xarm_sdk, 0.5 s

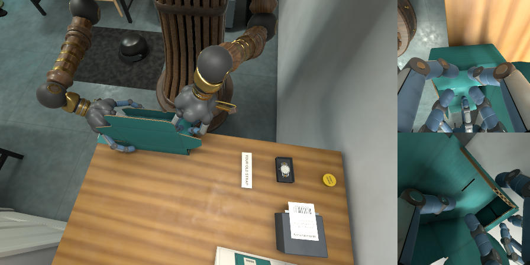R 622 -83 838, 0 75 -67, 0 67 75, 27, tips 0 -31 176, 82 -2 180, 0 15 179, -79 1 178. L 602 122 905, 14 -29 -95, 71 70 -11, 41, tips 0 22 178, 27 3 174, 0 -38 176, -26 0 174. Base. Camera 881 234 1531, -38 -10 -92, -17 98 -4
right.set_servo_cartesian([621.8, -82.9, 838.0, 131.7, -0.1, -179.7])
right.set_gripper_position(115)
right.move_thumb(0.0, -31.2, 175.8)
right.move_index(81.5, -1.7, 180.5)
right.move_middle(0.1, 14.9, 179.3)
right.move_ring(-78.7, 1.2, 178.3)
left.set_servo_cartesian([601.8, 121.9, 904.5, -173.6, 17.6, 136.5])
left.set_gripper_position(177)
left.move_thumb(0.0, 22.4, 178.4)
left.move_index(27.4, 2.6, 174.2)
left.move_middle(0.4, -37.9, 176.4)
left.move_ring(-26.4, -0.5, 174.4)
base.move(0.0, 0.0, 0.0)

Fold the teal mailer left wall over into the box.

right.set_servo_cartesian([621.3, -80.3, 829.6, 131.0, -0.4, -179.7])
right.set_gripper_position(232)
right.move_thumb(0.0, -58.3, 183.7)
right.move_index(74.3, -1.2, 180.7)
right.move_middle(0.1, 15.5, 179.3)
right.move_ring(-73.0, 1.7, 178.2)
left.set_servo_cartesian([601.9, 120.7, 911.3, -169.6, 21.2, 136.9])
left.set_gripper_position(176)
left.move_thumb(0.0, 23.5, 178.1)
left.move_index(20.7, -0.5, 175.2)
left.move_middle(-0.5, -36.5, 175.5)
left.move_ring(-24.4, -1.3, 176.5)
base.move(0.0, 0.1, 0.0)
